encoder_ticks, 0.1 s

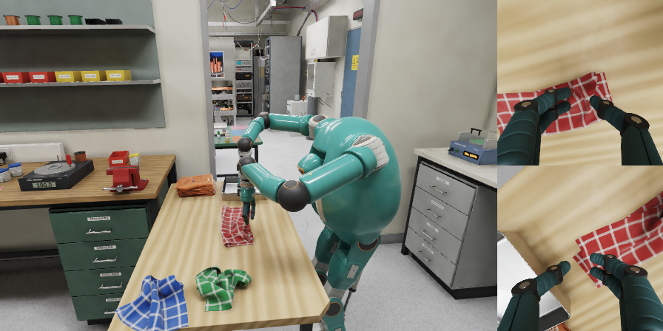R joints 84 64 -80 114 89 -73 10, 409 -173 100, 0 8 -100, 53 85 7, 28, tips 0 -23 146, 12 22 147, -12 22 147. L joints 74 41 -63 103 -103 93 144, 425 77 87, -1 -1 -100, 34 94 -1, 27, tips 0 23 145, 12 -21 147, -12 -21 147. Torso joints 482. Base. Camera 526 1110 668, -10 -94 -32, -99 11 -2
3001,2776,1135,3346,3059,1213,2159,28,0,-23,146,12,22,147,-12,22,147,2894,2511,1326,3215,873,3105,3688,27,0,23,145,12,-21,147,-12,-21,147,482,0,0,2048

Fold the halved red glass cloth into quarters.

2992,2733,1121,3329,3027,1216,2091,27,0,-23,146,12,22,146,-12,22,147,2872,2516,1325,3207,856,3088,3732,30,0,25,145,12,-23,147,-12,-23,147,482,0,0,2048
